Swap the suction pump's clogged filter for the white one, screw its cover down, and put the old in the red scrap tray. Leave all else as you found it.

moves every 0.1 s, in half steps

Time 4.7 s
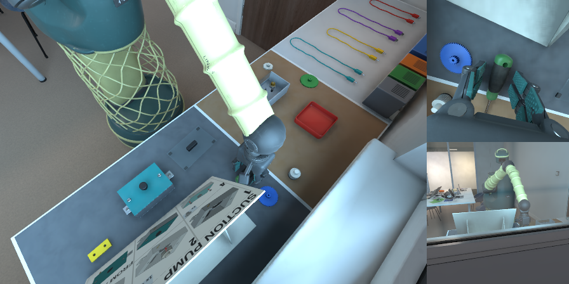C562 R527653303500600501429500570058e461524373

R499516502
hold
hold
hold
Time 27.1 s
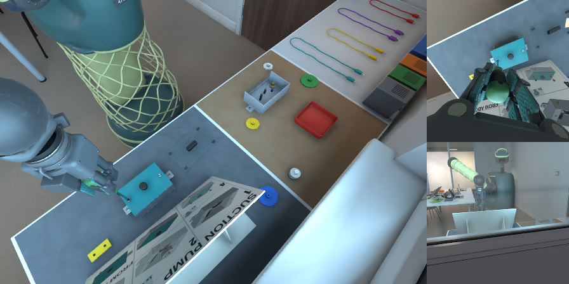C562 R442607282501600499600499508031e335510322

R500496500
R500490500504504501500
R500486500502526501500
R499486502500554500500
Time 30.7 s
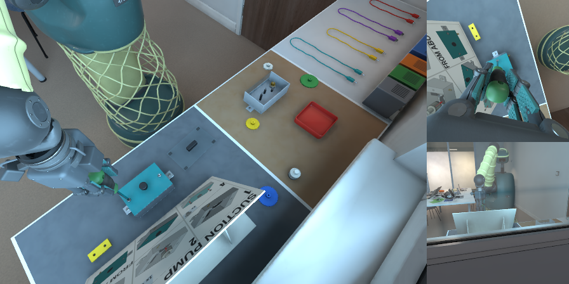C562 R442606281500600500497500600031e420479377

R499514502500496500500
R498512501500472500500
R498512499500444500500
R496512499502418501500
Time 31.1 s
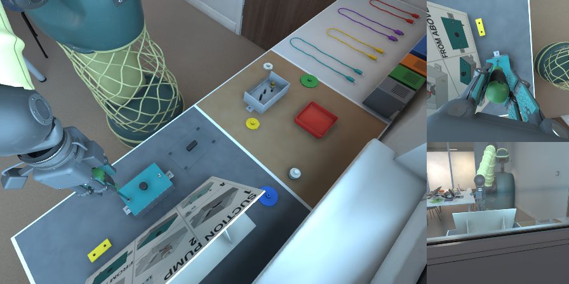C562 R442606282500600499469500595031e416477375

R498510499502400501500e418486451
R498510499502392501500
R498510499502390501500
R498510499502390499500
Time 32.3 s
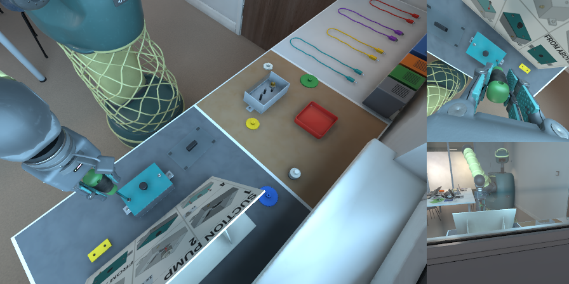C562 R442606281499600499463498407031e365482344

R500506500502390499500
R500506500502390499500
R500506500502390499500e430560446
R499504502502390499500
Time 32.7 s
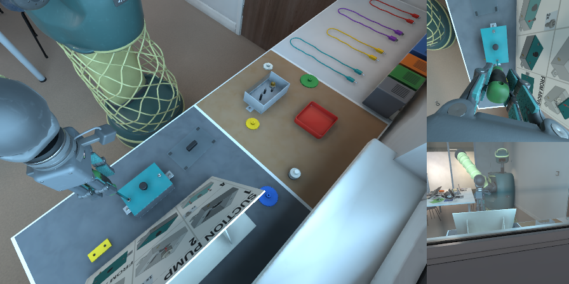C562 R442607281499600499543499410031e350492334

R499504502502390499500
R499504502502390501500e450562456
R501504504502390501500
R499504504504390501500
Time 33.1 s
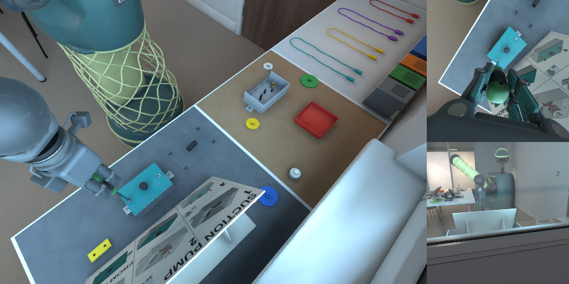C562 R442607281500600499595500470031e340504325

R497504503504396501500
R497504503502436501500e477538479
R499504502502476501500
R499504502
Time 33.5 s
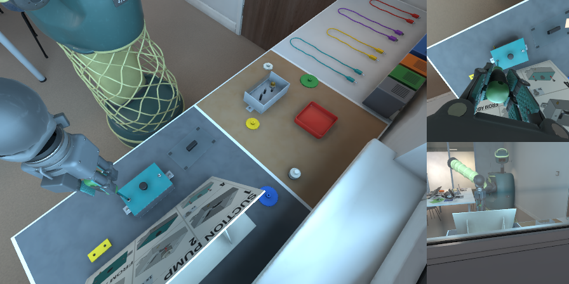C562 R442607281500600499600500509031e335511321

hold
hold
R498496501
R498490499502504501500
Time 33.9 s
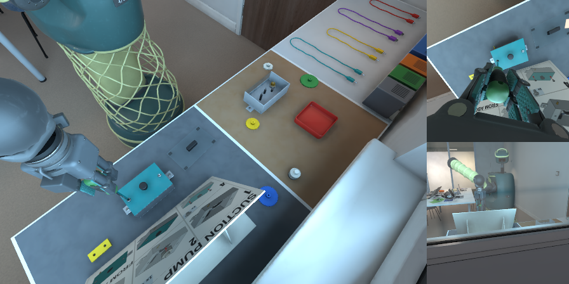C562 R442606282501600500600499508031e335511321

R500486500502528501500
R501486502502554501500
R501490502500580500500
R500496500500600500500e531452528
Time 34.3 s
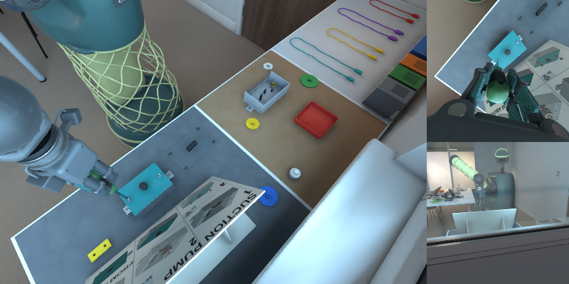C562 R442604281500600500592500462031e338505325

R500498500500610500500
R500498500500616500500e543446538
R502498501500616500500
R499498502500616500500
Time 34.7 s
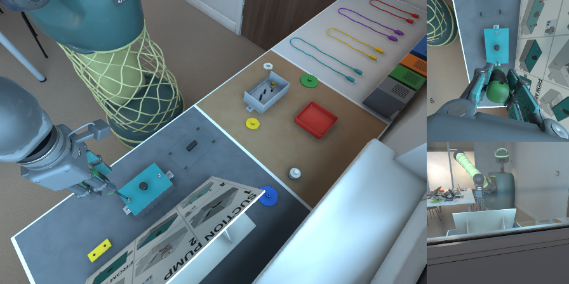C562 R442604281501600500531500405031e347494333

R499498502499616502500e559448546
R499498502499614502500
R500500500500614500500
R500500500500616500500
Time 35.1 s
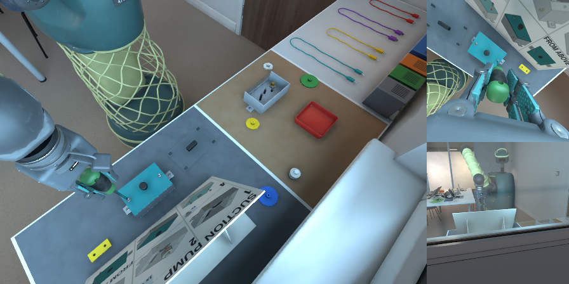C562 R442605281500600500447500415031e361483343

R499498502500616500500
R501498502500616500500e578468554
R501498502500616500500
R499500502500614500500
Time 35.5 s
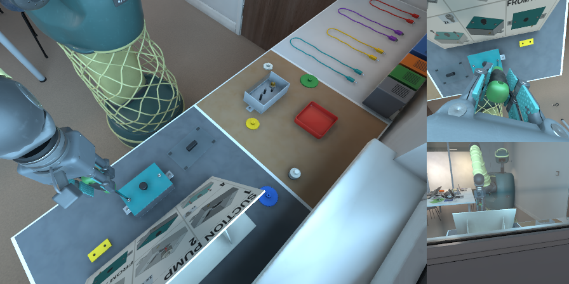C562 R442604281500600500401500487031e379476355

R501500502500614500500
R501498502500614500500e587492552
R501498502499614502500
R500500500499616502500
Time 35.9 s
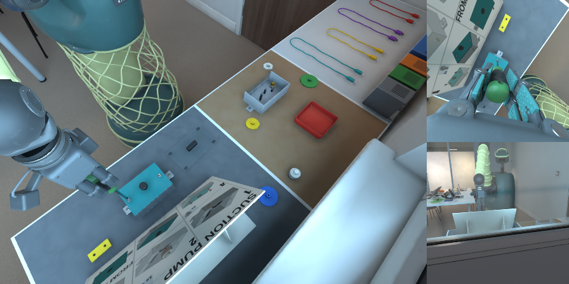C562 R442604281500600500426500568031e398474367

R502500501500612500500e585512545
R502500501498606499500
R499500502498586499500
R501500502500558500500
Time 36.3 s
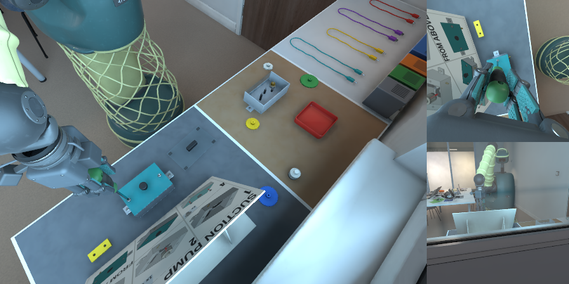C562 R442604282500600500489500599031e416477376

R500498500500530500500
hold
R500500500500502500500
R501500502
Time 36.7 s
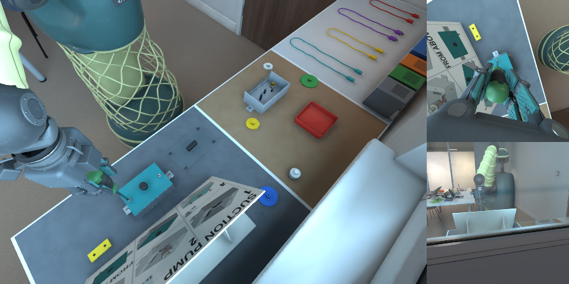C562 R442604281500600500498500600031e419478377

hold
hold
hold
R498502501
R498508501
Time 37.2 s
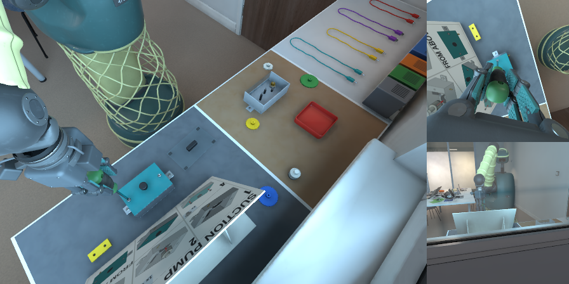C562 R442605282500600500497500600031e419478377

R498514501
R500514500500496500500
R499510502500472500500
R500512500502444501500
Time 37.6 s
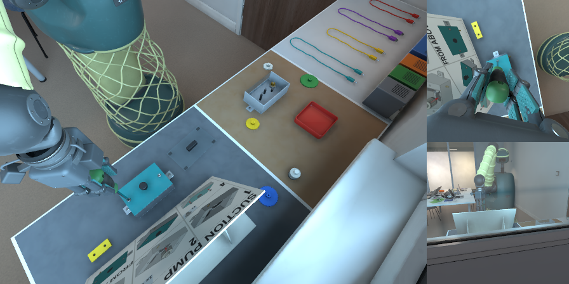C562 R442606282500600499483501599031e417478376

R499510498502418501500e433488458
R499510498502400501500e417488449
R498510499502392501500e412492445
R500510500500390500500
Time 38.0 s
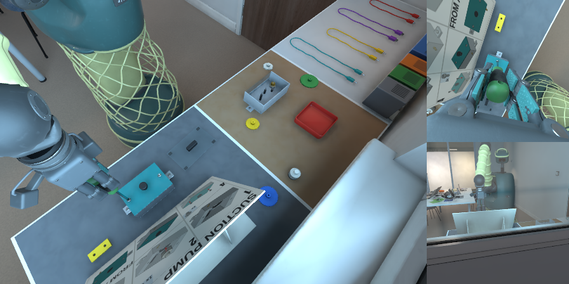C562 R442606281499600499421500561031e402475367

R500510500502390499500
R500508500502390499500
R498508499501390498500
R499508502501390498500
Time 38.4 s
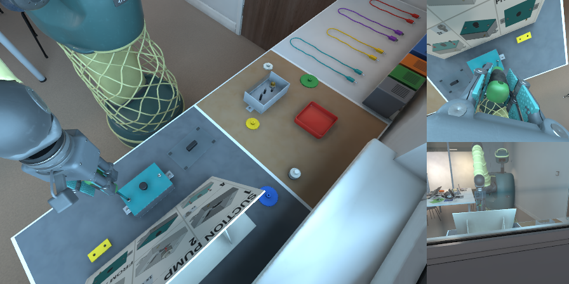C562 R442606281499600499401499484031e385476357

R499508502502390499500e410526438
R500508500502388499500e408532436
R498506499502390499500e410538438
R500506500502390499500
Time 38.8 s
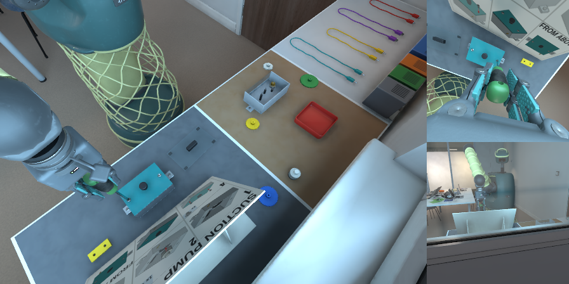C562 R442606281499600499445498417031e368481346

R500506500502390499500
R500506500502390499500
R500506500502390499500
R499504502502390499500e429560444
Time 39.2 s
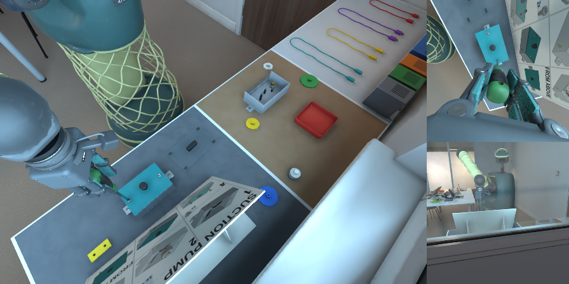C562 R442606281499600498523499403031e354489336

R499504502502388499500
R499504502504390499500
R499504502504390499500
R499504502502390501500e453562459
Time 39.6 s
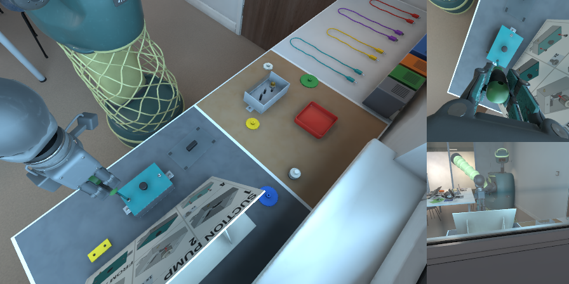C562 R442607281500600499587500451031e342501327

R499504504502390501500
R497504503502396501500
R498504501502434501500
hold
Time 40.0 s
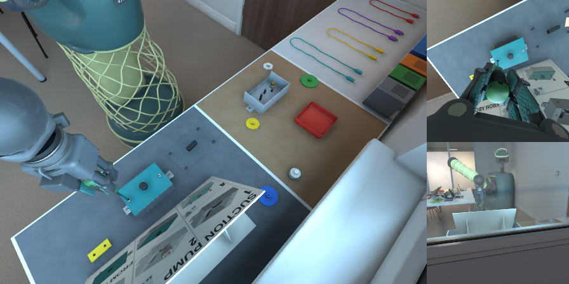C562 R442607281501600499600499508031e335510321

R499504502
hold
R499502502
R499496502
R499490502502504501500
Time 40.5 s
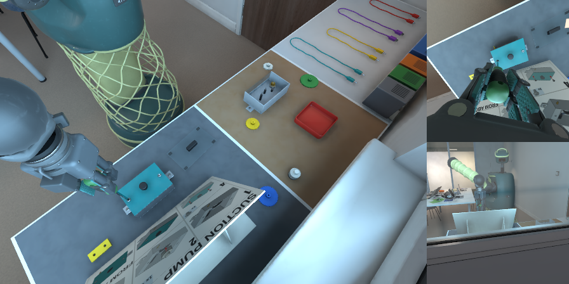C562 R442607282501600499600500508031e335510321

R499486502502526501500e503492505
R500486500502554501500e511480512
R502490501500582500500e523464521
R502494501500600500500e531452530
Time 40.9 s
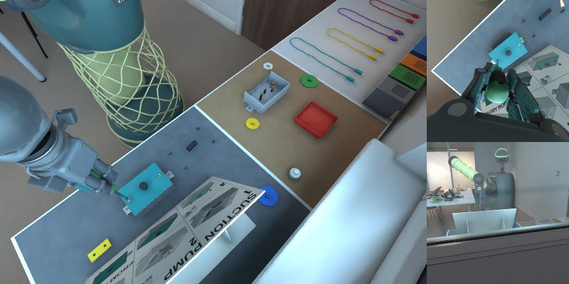C562 R442604281500600500596500471031e337506324

R499498502500610500500
R500498500500614500500e543444538
R502498501500616500500
R502498501500616500500
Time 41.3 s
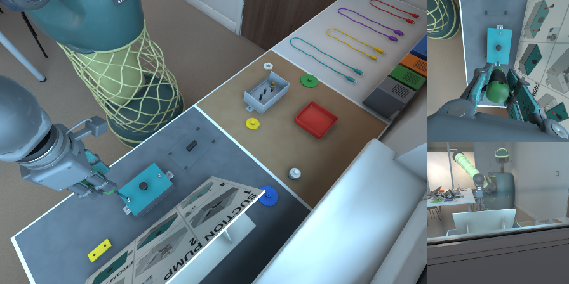C562 R442604281500600500541500409031e347494332

R499498502499614502500e559450546
R499498502500616500500
R500500500500616500500
R500498500500614500500
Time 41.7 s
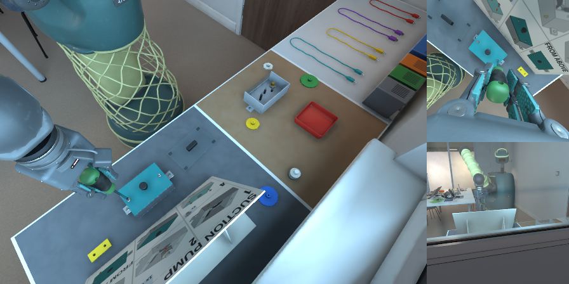C562 R442604281500600500456500410031e361483343

R501498502500614500500e577462551
R499498502500616500500
R499500502500616500500
R501500502500614500500e584480554
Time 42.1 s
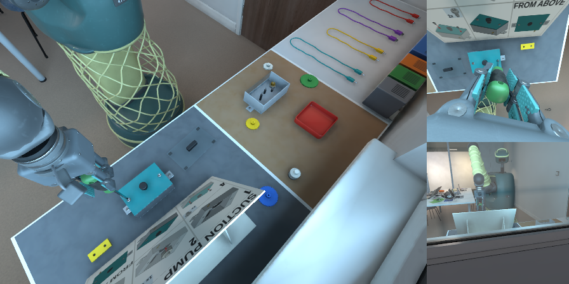C562 R442604281500600500403500476031e378476355

R501500502500614500500
R500498500500616500500
R499500502499616502500e589498551
R501500502499614502500
